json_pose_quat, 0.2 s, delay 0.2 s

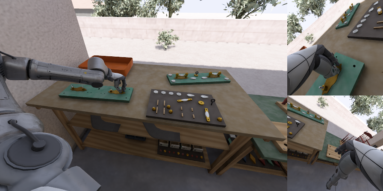R 501 -451 254, 0 0 -100, 100 0 0, 104, tips 9 -10 133, 25 112 135, 7 113 135, -11 113 131. L 581 465 43, 3 -3 -100, -99 12 -4, 5, tips 17 -40 134, 25 -61 135, 7 -60 136, -11 -46 60. Base. Head 29 39. Camera 128 43 484, 68 38 -63, 49 -87 0
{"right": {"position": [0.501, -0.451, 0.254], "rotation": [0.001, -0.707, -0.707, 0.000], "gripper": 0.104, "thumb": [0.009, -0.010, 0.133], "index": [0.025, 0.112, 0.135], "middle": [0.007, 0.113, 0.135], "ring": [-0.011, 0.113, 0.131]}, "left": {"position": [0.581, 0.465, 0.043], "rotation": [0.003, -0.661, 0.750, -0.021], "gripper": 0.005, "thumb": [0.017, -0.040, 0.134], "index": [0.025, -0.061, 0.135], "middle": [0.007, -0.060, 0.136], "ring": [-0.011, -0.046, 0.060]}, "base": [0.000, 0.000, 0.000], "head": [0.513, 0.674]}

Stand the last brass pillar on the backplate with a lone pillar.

{"left": {"position": [0.581, 0.465, 0.044], "gripper": 0.004, "index": [0.025, -0.062, 0.135], "middle": [0.007, -0.061, 0.135]}, "head": [0.511, 0.675]}
